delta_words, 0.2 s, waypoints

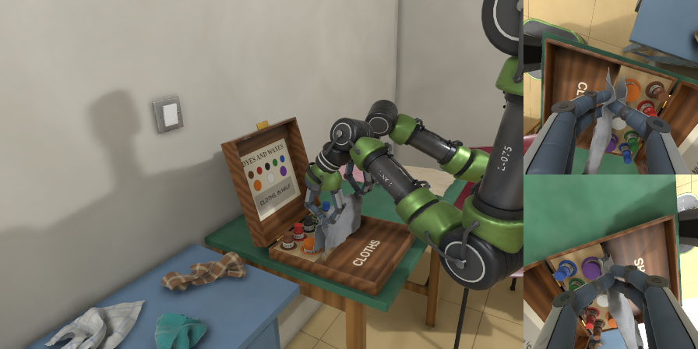R 247 440 986, 0 100 -1, 63 0 -78, 0, tips 0 -4 142, 12 8 145, -12 6 145. L 120 440 826, 0 100 0, -89 0 45, 0, tips 0 5 141, 12 -8 144, -12 -9 145. Base. Camera 1357, -3 34 94, 100 10 0

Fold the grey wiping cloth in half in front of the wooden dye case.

R left 8 down 2 away 7 tipaway 0t500512494i500487494m500489495 L left 9 down 2 away 7 tipaway 0t500489495i500511495m500512495 B500500500
